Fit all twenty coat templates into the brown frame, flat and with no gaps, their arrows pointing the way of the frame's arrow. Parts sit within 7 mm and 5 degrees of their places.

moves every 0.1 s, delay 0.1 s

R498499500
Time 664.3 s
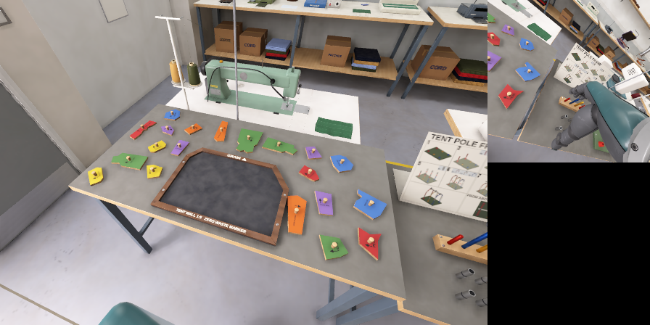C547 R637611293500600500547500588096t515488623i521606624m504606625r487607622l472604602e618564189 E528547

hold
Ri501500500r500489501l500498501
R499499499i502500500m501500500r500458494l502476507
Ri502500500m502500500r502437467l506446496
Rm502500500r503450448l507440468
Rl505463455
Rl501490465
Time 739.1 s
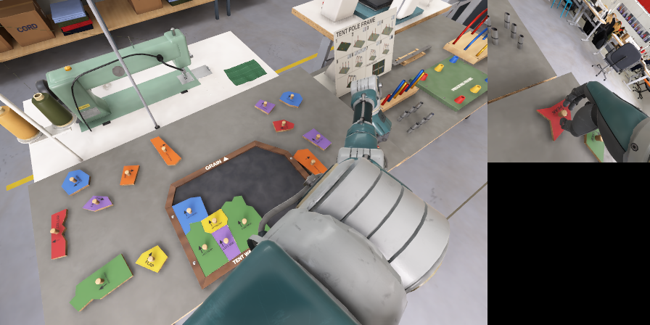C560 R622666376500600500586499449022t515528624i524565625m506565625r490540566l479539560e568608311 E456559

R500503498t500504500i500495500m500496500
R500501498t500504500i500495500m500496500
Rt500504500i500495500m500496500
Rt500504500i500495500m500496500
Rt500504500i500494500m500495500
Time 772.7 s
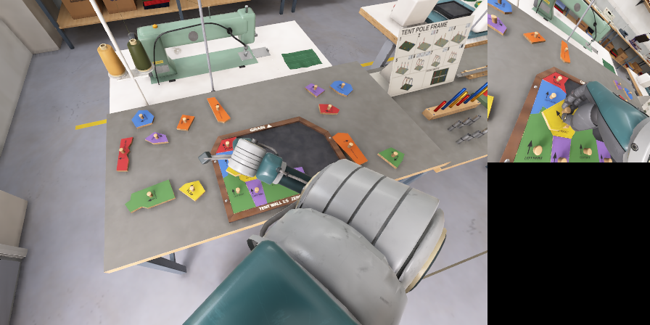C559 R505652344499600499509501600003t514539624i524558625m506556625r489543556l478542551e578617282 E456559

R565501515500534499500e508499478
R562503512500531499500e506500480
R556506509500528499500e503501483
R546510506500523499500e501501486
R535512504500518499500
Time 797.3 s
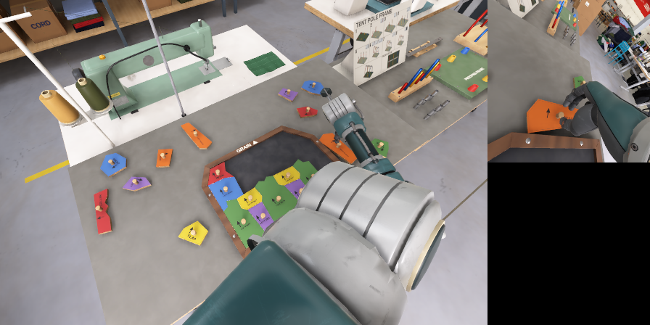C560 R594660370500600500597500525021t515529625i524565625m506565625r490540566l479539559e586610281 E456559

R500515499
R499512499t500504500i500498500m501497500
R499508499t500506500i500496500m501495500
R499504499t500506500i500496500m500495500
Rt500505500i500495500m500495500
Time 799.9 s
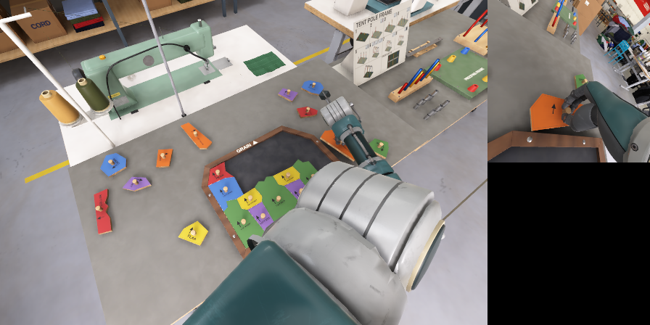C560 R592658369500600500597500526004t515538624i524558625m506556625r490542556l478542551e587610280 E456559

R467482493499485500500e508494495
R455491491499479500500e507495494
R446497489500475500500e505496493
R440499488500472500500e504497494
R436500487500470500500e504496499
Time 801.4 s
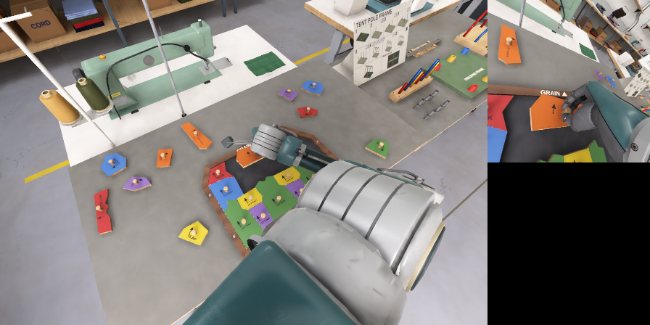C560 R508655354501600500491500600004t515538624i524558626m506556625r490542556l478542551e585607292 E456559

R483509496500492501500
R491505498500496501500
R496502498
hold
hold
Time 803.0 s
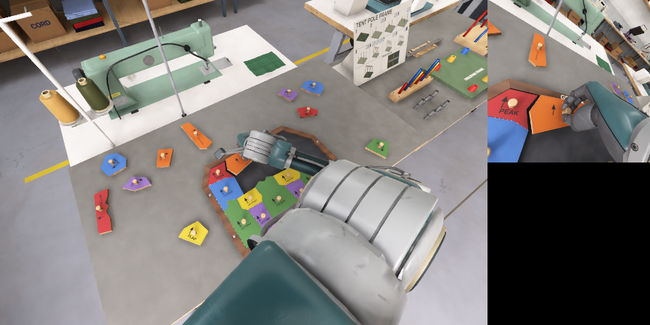C560 R503661353500600499478501598004t514538624i524557625m506556625r490542556l478542551e584608294 E456559

R499509499
R499507499
R500506499
R498503500
R496502500
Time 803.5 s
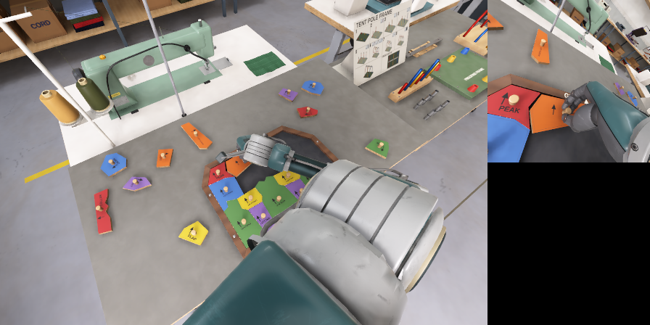C559 R502665354500600499478501597004t514538624i524557625m506556625r490542556l478542551e583609293 E456559

R495500501
R496500500
R497501500
R499501499
R499501499
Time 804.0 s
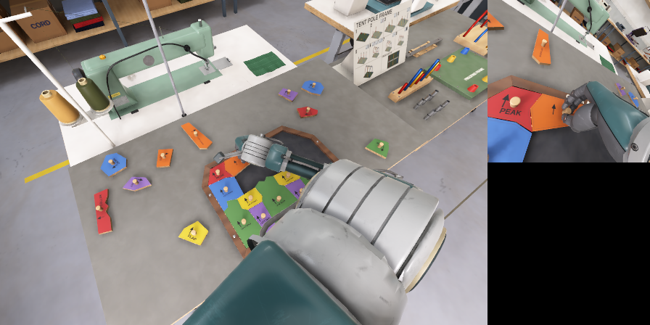C559 R501666354500600499478501597004t515538624i524557625m506556625r490542556l478542551e581610293 E456559

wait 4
R499500499t501505499i499496499m500499500
Rt500501500i500499500m500499500
Rt500499500i500501500m500501500
R499500499t500498500i500502500m500502500
Rt500498500i500503500m500503500
R499498499t500497500i500503500m500503500
R499490499t501493500i500505500m500507500r500500503l500499503e504494505
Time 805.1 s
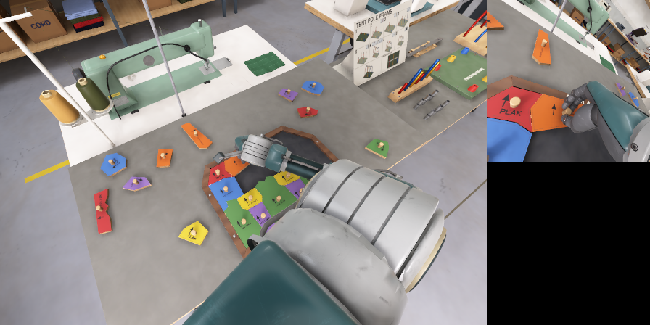C559 R501666354500600499478501597009t514535624i524560625m506559625r490542556l478542551e581610293 E456559

R499481499t501493500m501508500r500499504
R498474498500499499500t501496500m501505500r500497504l501498506
R494473495500498499500m500501500r500498505l500499503
R483477492500496500500i500501500r500499505l500500503
R472485488500493500500l500500502
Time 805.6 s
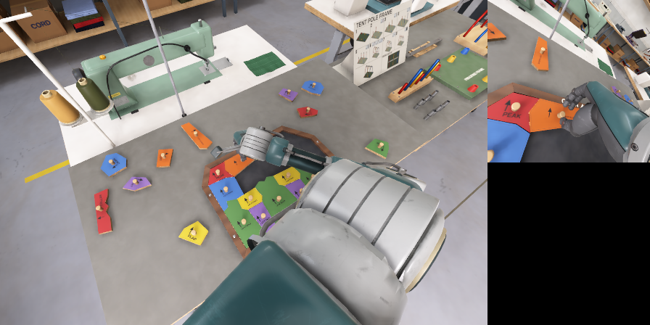C559 R499655353500600499476501597021t515529624i524565625m506566625r490540562l478540556e581608298 E456559

R460493484500489500500r500500502
R452497480500487500500r500500502
R448499478500486500500l501500501
R448500478500486500500
R448500479500486500500
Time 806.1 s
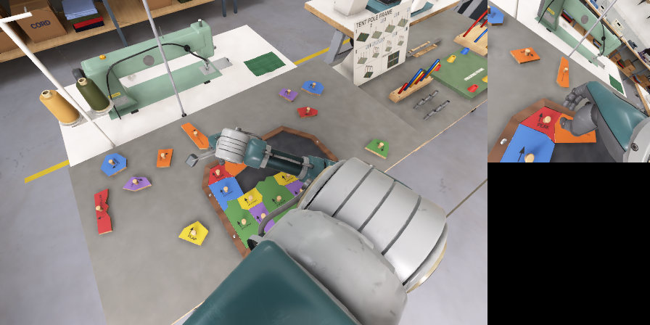C560 R476653344501600499456501590022t515529624i524565625m506565625r490540566l479540559e565616303 E456559

R448499478500486500500l500499501
R448499478500487501500e460511508
R448499478500487501500
R448499478500486501500
R448499478500486501500
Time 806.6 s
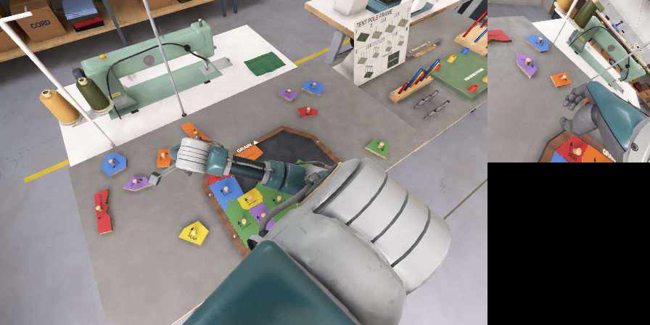C560 R449652334501600499435501576022t515529624i524565625m506565625r490540566l479539560e543622306 E456559

R448499478500486500500
R448499478500486500500
R448500478500486501500
R448500478500486501500
R448499478500487501500
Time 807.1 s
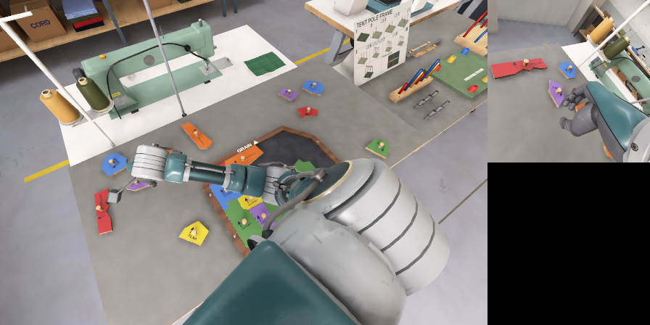C559 R422653323501600499418501557022t515529624i524565625m506565625r490540566l479539560e520623306 E456559

R448499478500487501500
R448502478500486501500
R449505479500486501500
R455508481500488501500
R464510484500491501500
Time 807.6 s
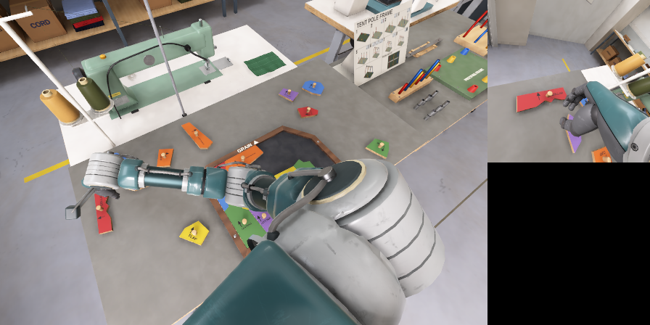C559 R395654312501600499406501535022t515529624i524565625m506565625r490540566l479539560e497617304 E456559

R476509489500494501500
R486507493500496501500
R494505496
hold
hold
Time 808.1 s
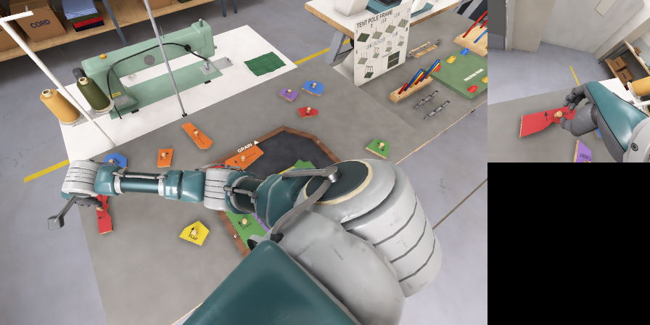C559 R385658308501600499404501527022t515529624i524565625m506565625r490540566l479539560e491615302 E456559

hold
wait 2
R500499499
R500502499
R499506499
R499511499
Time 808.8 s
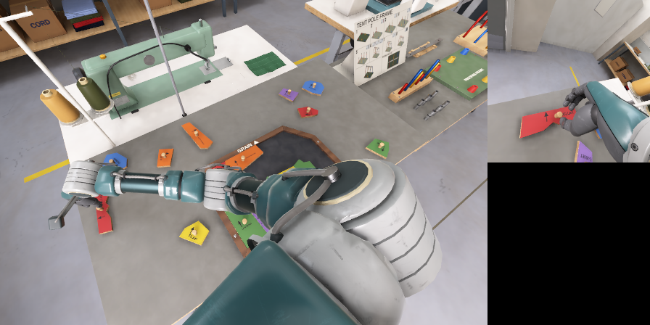C559 R385659309501600499404501527022t515529624i524565625m506565625r490540566l479539560e491616301 E456559

R499514499e498498500
R500515499
R501513499
R501511498t500504500i500496500m500496500
R500506499
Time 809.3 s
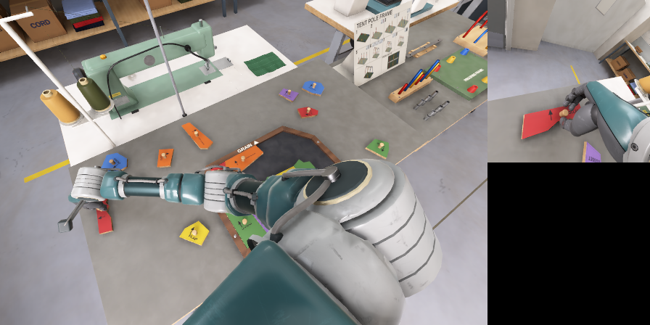C559 R385667308501600499404501527020t515529624i524564625m506564625r490540566l479539560e491616301 E456559

R500503499t500504500i500496500m500496500
Rt500504500i500496500m500496500
Rt500504500i500496500m500496500
Rt500504500i500496500m500496500
Rt500502500i500495500m500496500
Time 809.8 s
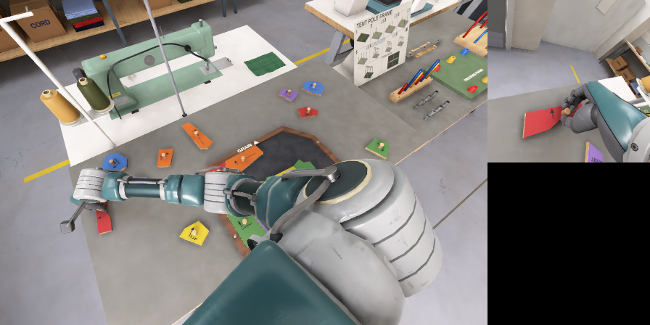C559 R385667309500600499404501527008t515535624i524559625m506558625r490540566l479539560e491616300 E456559

Rt500499500i499500500m500496500
Ri499501500m500495500
Rt500505499i499497499m500500499r500500499
Rt501511497i499494498m500499498r500501498l500501498
Rm500499498r500500497l501500497
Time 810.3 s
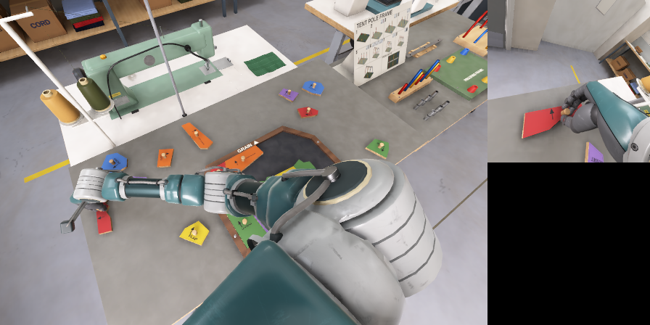C559 R385667309500600499404501527005t515536624i524558626m506555624r490540566l478539559e491616300 E456559

Rt501508498i499494498m500497499r500500497l501501497
R501500499r500500497l501501497
Rr500500497
Ri499493498r500500497l500500498
Rm500499499r500500497l500500498
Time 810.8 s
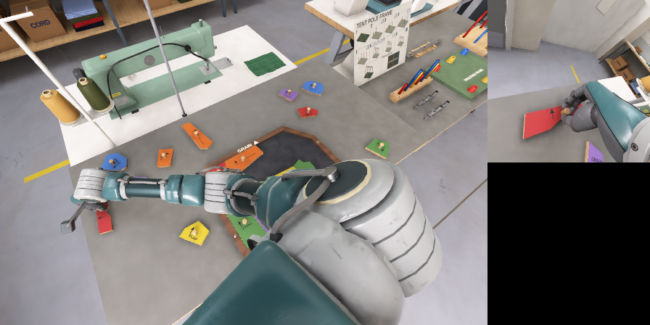C559 R385667309500600499404501527004t515536624i524557626m506553624r490540561l479540555e491616300 E456559

Rt501508497l500500498
R501498498t501509497r500501497l500501498
R501492498l500501498
R501485499m500498499
R503477500500501500500i498493497r499501499l500501499
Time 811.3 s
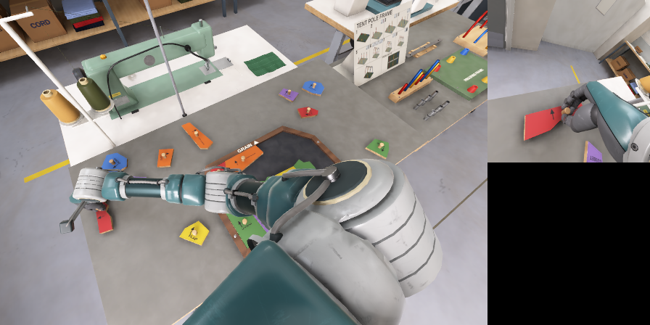C559 R386663309500600499404501527004t515537624i524557626m506554624r491541557l478541552e492616301 E456559

R508472501500502500500t502509497
R518472503501506500500i498492497r499501499
R529478506501509499500t502510497r500501499
R542488508500513499500r500502499
R550495511500516500500
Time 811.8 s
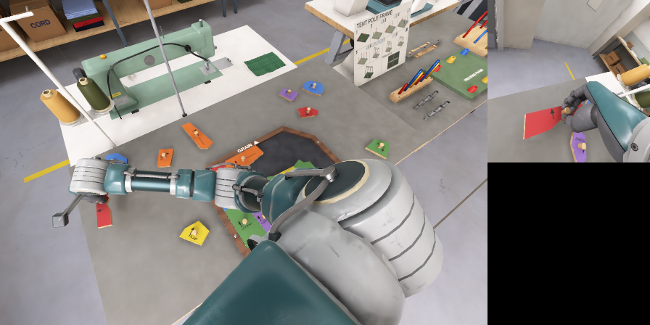C559 R400653312500600500409501542003t515537624i524557625m506554624r490543556l478542551e501619304 E456559

R554499511500517500500
R555500512500517499500
R555501511500517499500
R554501511500518499500e543507498
R554500512500518499500
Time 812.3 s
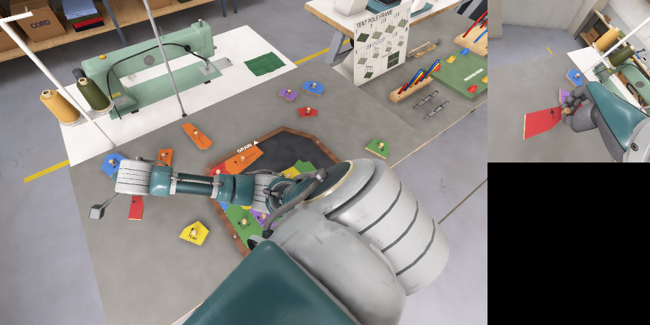C559 R425652318500600500425500566003t515537624i524557625m506554624r490543556l478542551e524626302 E456559

R554500512500517499500
R555501511500517499500
R555501511500518499500
R554501511500518499500
R554500512500517499500
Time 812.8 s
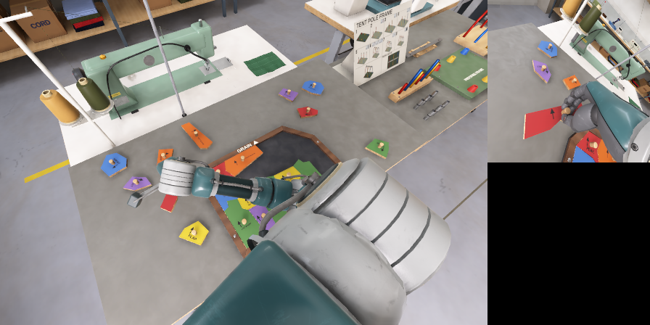C559 R453652324500600499449501586003t515537624i524557625m506554624r490543556l478542551e546626298 E456559

R555500512500517499500e543490493
R555500512500517499500t503510497i498491497m500498500e543488493
R554500511500518499500e541487490
R554500511500518499500e540485488
R553500511501517499500e540483487
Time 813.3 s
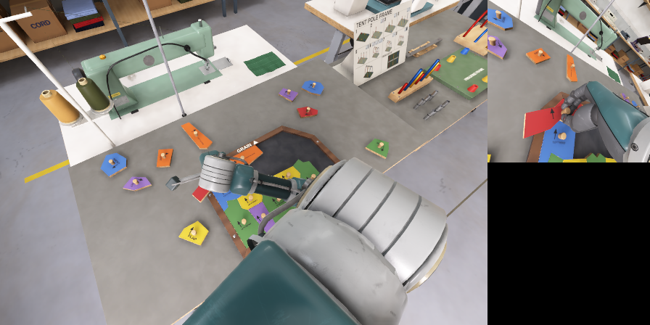C559 R485652331500600499481501598003t515537624i524557626m506554625r490543556l478542551e568620293 E456559

R553501511501517499500e539481486
R554502510500517500500
R553505510500517500500
R546508509500515499500
R537510508501512499500
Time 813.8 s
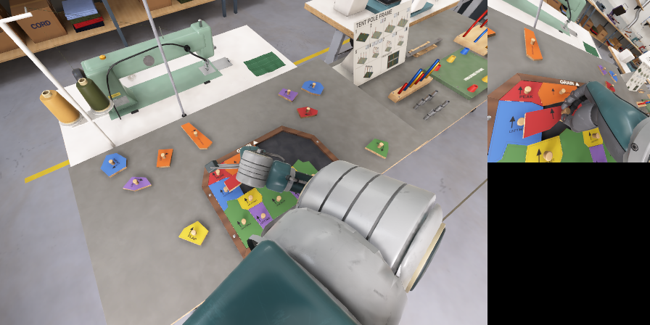C559 R511655337500600499510501600003t515537624i524557626m506554625r490543556l478542551e585610284 E456559

R525509506501509499500
R516507503500506499500e508494494
R507504501
R502502500
Ri497490497m500499500
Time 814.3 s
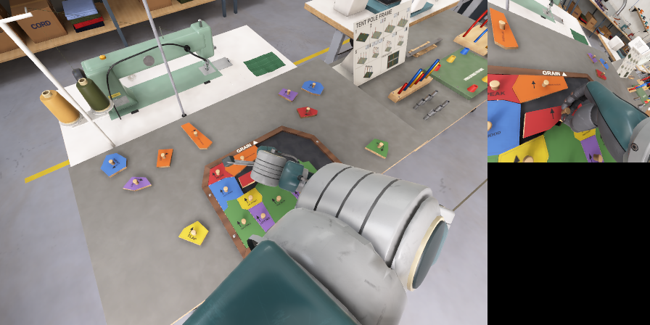C559 R517658338501600499517501599003t515537624i524557626m506554625r490543556l478542551e589608280 E456559

hold
hold
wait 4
R498500500
hold
hold
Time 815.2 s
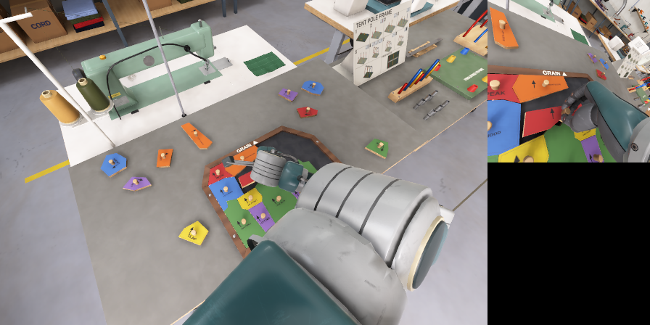C559 R517658339501600499517501599004t515537624i524557626m506553625r490543556l478542551e589608280 E456559

R499499499
hold
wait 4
R499504499500496500500
R500508500500492500500
R500510500500492500500
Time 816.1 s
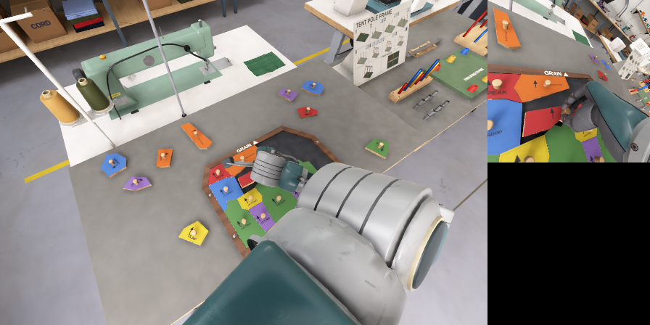C559 R517659339501600499511501599004t515537624i524557626m506553625r490543556l478542551e590606281 E456559

R500509500500494500500
R499509499
R499508499
R499507499
R500506498
